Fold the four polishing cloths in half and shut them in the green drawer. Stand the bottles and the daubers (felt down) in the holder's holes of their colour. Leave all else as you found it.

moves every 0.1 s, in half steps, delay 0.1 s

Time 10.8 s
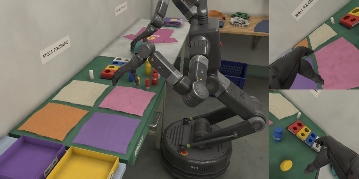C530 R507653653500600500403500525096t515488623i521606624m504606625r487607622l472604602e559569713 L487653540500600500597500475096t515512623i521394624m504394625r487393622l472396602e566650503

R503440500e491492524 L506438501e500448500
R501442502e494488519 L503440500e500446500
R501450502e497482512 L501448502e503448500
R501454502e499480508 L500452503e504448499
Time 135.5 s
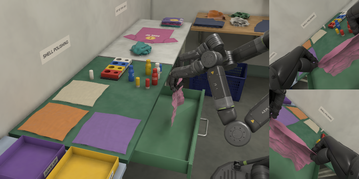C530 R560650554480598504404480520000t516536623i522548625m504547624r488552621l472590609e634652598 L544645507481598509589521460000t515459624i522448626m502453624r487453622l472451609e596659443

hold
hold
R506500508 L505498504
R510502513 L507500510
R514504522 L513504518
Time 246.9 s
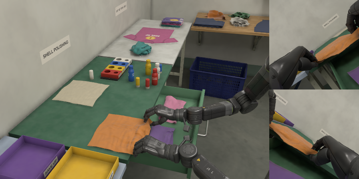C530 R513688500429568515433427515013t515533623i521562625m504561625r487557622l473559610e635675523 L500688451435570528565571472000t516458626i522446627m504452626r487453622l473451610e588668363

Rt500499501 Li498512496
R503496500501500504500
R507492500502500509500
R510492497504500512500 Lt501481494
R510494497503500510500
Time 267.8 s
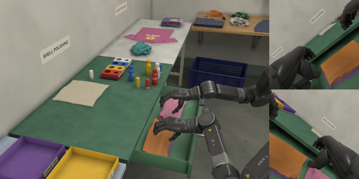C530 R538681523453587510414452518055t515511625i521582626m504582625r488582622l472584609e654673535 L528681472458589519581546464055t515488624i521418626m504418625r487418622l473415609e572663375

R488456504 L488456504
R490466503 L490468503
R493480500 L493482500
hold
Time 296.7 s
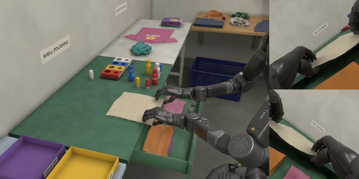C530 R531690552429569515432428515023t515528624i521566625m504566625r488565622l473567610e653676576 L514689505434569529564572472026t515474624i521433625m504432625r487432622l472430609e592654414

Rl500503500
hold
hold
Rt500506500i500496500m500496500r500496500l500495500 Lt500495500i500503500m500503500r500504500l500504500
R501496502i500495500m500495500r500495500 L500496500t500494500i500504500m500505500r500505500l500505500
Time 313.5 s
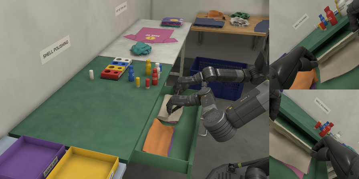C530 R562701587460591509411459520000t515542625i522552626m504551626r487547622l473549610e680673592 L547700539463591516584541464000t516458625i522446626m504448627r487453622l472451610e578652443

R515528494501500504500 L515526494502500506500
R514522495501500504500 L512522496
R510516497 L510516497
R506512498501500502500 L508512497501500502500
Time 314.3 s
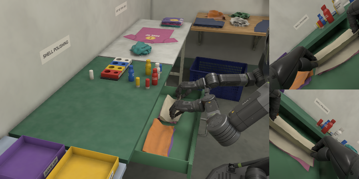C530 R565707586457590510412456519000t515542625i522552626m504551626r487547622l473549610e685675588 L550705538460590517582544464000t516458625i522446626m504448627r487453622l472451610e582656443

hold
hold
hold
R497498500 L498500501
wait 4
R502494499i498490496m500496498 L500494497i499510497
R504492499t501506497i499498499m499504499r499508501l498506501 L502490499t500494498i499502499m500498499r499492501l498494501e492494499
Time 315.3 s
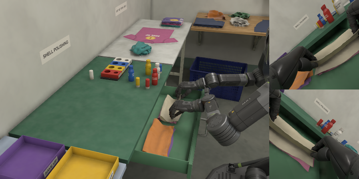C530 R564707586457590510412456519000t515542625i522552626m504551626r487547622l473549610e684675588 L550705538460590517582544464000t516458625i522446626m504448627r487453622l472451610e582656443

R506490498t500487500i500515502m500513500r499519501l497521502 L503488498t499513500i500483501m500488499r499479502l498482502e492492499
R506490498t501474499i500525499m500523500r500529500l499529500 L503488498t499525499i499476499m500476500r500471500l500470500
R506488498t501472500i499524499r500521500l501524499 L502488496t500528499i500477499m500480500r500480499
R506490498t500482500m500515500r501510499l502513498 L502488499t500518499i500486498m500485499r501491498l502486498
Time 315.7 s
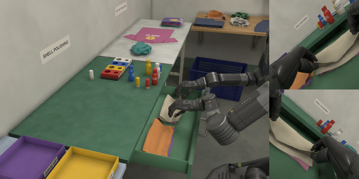C530 R565705586457590510412456519028t515526625i521569627m504568626r487570623l471573611e685674588 L551703538460590517582544464028t515474625i521430627m504432626r487429623l470428611e580654443

R505490496t500493500i500506499m500508500r501507499l501506499 L502488499m500493499r501494499l502494499
R503490498m500505500 L502488499l501497499
R503486498 L503486498m500498500
R506482498e503494510 L506482498
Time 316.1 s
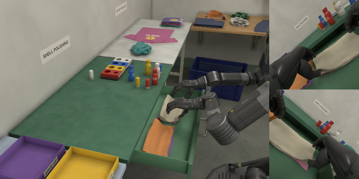C530 R566704586457590510412456519050t515514625i521579625m504579625r488579622l472582610e686674589 L551701537460590517582544464050t515486624i521421625m504421625r488421622l472419609e580654442

R506474498e502494513 L506474498
R506468498e501494514 L506468498
R505458496e498494514 L505460496
R503450498e498492517 L503452498
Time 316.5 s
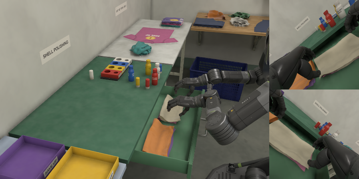C530 R567699585457590510412456519050t515514625i521579625m504579625r488580622l472582610e686673591 L552696537460590518582544464050t515486624i521421625m504421625r488420622l472418609e579653442

R503442498e493490520 L503442498
R504436499e490490523 L506436498
R506436498e488492521 L505436496
R506440498e489492518 L503440498
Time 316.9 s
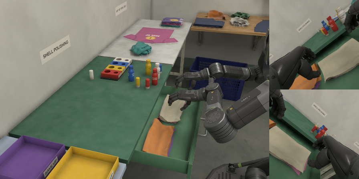C530 R568687585457590510412456519050t515514625i521579625m504579625r488580622l472582610e685671595 L553685537460590518582544464050t515486624i521421625m504421625r488420622l472418609e576649441

R503452498e488494514 L504452499
R503464498e490494510 L504462499
R502480499e495498506 L503480498
Re498498504
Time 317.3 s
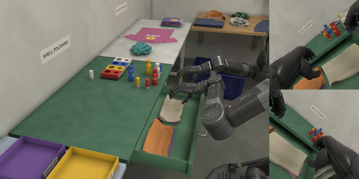C530 R569679585457590510412456519050t515514625i521579625m504579625r488580622l472582610e683670597 L554677537460590517582544464050t515486624i521421625m504421625r488420622l472418609e574647442

hold
hold
L504498489502500503500
L513496478502498506500
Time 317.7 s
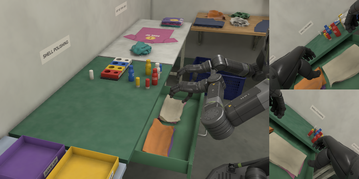C530 R569679585457590510412456519050t515514625i521579625m504579625r488580622l472582610e683670598 L554676536459590518582545464050t515486624i521421625m504421625r488420622l472418609e574647441

L524496462503498508500
L531494452504496509500
L534494442506496511500e514506455
L536494438505496514500e515504454
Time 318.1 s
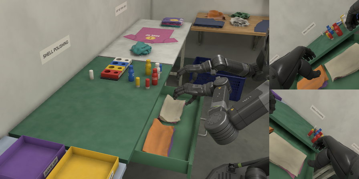C530 R569679585457590509412456519050t515514625i521579625m504579625r488580622l472582610e683670598 L559675528453586519580551467050t515486624i521421625m504421625r488420622l472418609e577648434

L536496438505496514500
L539496438505496514500
L539500438505498514500
L539506438505498514500
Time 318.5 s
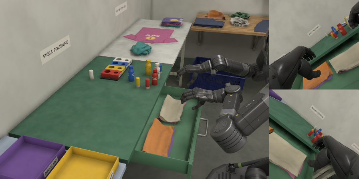C530 R569679585457590510412456519050t515514625i521579625m504579625r488580622l472582610e683670598 L566674516445581521575559471050t515486624i521421625m504421625r488420622l472418609e581650425

L537512440505500514500e527500450
L539514441504500512500
L539516441504500512500
L539518441505500514500
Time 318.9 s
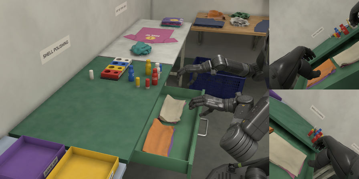C530 R569679585457590510412456519050t515514625i521579625m504579625r488580622l472582610e683670598 L573677504438575524570566473050t515486624i521421625m504421625r488420622l472418609e587650414

L539518441505500514500
L537518442505500514500e531494457
L532526449505498514500e526496468
L525536456505500516500e525502476
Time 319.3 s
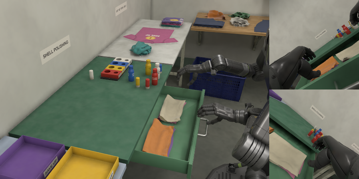C530 R569678585457590510412456519050t515514625i521579625m504579625r488580622l472582610e683670598 L580680493431568527563574476050t515486624i521421625m504421625r488420622l472418609e593649406

L518552467505500516500e529514486
L511564474506500518500e539524488
L508568481508500517500
L506570485508500517500
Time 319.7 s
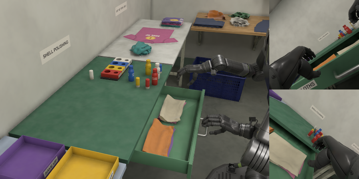C530 R569678585457590510412456519050t515514625i521579625m504579625r488580622l472582610e683670598 L583691488424558529554582479050t515486624i521421625m504421625r488420622l472418609e600653404

L503572490505500514500
L499572496502500509500
L494570499501500504500
L491568502502498503500
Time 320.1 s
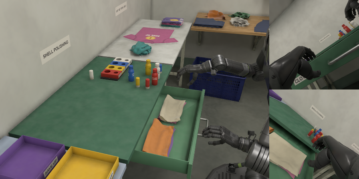C530 R569678585457590510412456519050t515514625i521579625m504579625r488580622l472582610e683670598 L583705486420551531548586482050t515486624i521421625m504421625r488420622l472418609e604659408

L485560504e523528520
L482548506501500502500
L480532507
L482520506
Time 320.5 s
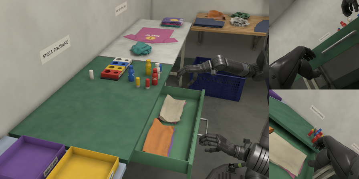C530 R569678585457590510412456519050t515514625i521579625m504579625r488580622l472582610e683670598 L580715487419549531546587483050t515486624i521421625m504421625r488420622l472418609e607664412

L488510504
hold
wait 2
L494498502
L490500503
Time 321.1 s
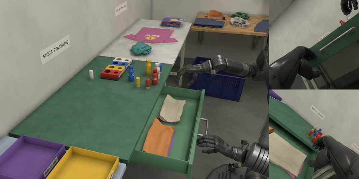C530 R569678585457590510412456519050t515514625i521579625m504579625r488580622l472582610e683670598 L579716488419550531546587483050t515486624i521421625m504421625r488420622l472418609e607664413

L485500504
L479500506
L473500508
L467502510i500497501m500497501
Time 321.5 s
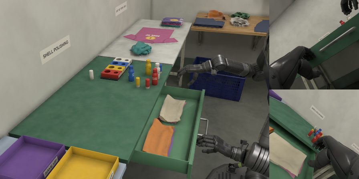C530 R570678584457590510412456519050t515514625i521579625m504579625r488580622l472582610e683670598 L578716488419549532546587483047t515486624i521424625m504423624r488421621l472418609e606664413

R496500501 L460502513i500495501
L455502513i500494501m500495502
L451502514i500493501r500498500
L446502515i500492501m500494502
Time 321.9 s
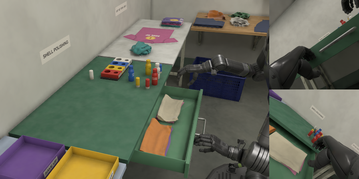C530 R569678584457590510412456519050t515514625i521579625m504579625r488580622l472582610e683670598 L573716490419549532546587483047t515486624i521424625m504423624r488421621l472418609e605663414

L440502517m500494502r500499500
L439502518i500491501m500493502
L439502518
L439500518i500491500m501493502e474492515
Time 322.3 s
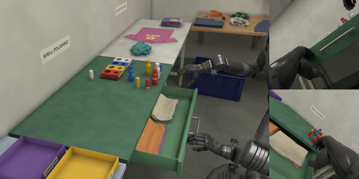C530 R569678584457590510412456519050t515514625i521579625m504579625r488580622l472582610e683670598 L566716492419549532546587483049t515486624i521423625m504422625r488420621l472418609e602663416

L440500517e472490516
L443500517i501491500m501493502
L446500515i501491501
L451498514i501491501
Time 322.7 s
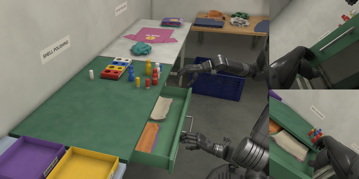C530 R569678584457590510412456519050t515514625i521579625m504579625r488580622l472582610e683670598 L557716495419549531546587483049t515486624i521422625m504422625r488420621l472418609e598662419

Li500491501m500493502
L476498508i500490500
hold
Lm500493502
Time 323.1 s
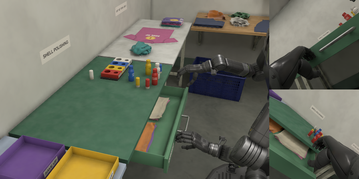C530 R569678584457590510412456519050t515514625i521579625m504579625r488580622l472582610e683670598 L554716496419549531546587483050t515486624i521422625m504421625r488420621l472418609e598662419

hold
L479498506499500498500
L470498507i501490500
L457498512m500492502
L446498515
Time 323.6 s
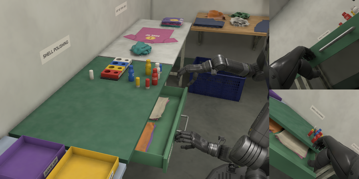C530 R569678584457590510412456519050t515514625i521579625m504579625r488580622l472582610e683670598 L552716496419549531546587482050t515486624i521421625m504421625r488420621l472418609e597662420

L439498518i501490500
L436498521
L433498520i501490500
L433498520
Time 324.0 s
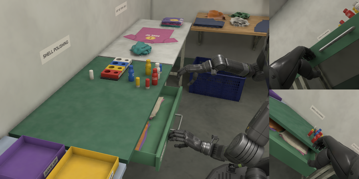C530 R569678585457590510412456519050t515514625i521579625m504579625r488580622l472582610e683670598 L543716499419549531546587483051t515486624i521420625m504420625r488420621l472418609e595661423

L433496520e475490526
L434496519m500493501e475490526
L434496519e476492528
L433498520
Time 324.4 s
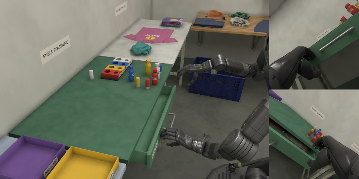C530 R569678585457590510412456519050t515514625i521579625m504579625r488580622l472582610e683670598 L534716502419549531546587483051t515486624i521420625m504421625r488420621l472418609e591660428

L434498519
L437496519
L440496517i501491501
L443496517
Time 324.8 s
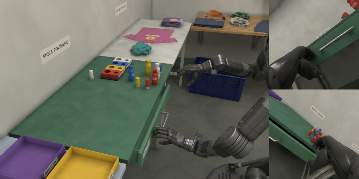C530 R569678584457590510412456519050t515514625i521579625m504579625r488580622l472582610e683670598 L525717505419549532546587483051t515486624i521420625m504420625r488420621l472418609e589660432

L449496515
L457496512
L463496510
L466496511
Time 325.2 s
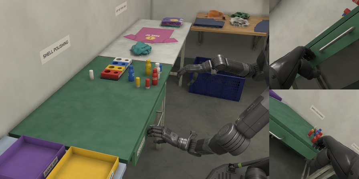C530 R569678585457590510412456519050t515514625i521579625m504579625r488580622l472582610e683670598 L519716507419549532546587483051t515486624i521420626m504420625r488420621l472418609e588660436

L470498510i500491500m499494501
L473498508
L478498507
Lm500494502
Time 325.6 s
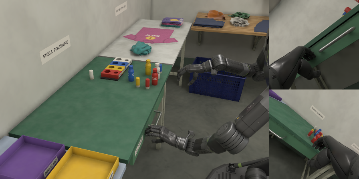C530 R570678584457590510412456519050t515514625i521579625m504579625r488580622l472582610e683670598 L517716508419549532545587483050t515486624i520421625m504421625r488420621l472418609e587660437

L478498504
Li502490501
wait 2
R490488500499500498500t500503500m500499500r500497500l500497500 L489498498498500494500
R483476498499498496500t500510499i500496500m500497499 L501494492i502489500
R476460495498496494500t500503500i500498500m500498500r500498500l500499500 L516490481497500492500i501489500m500493501
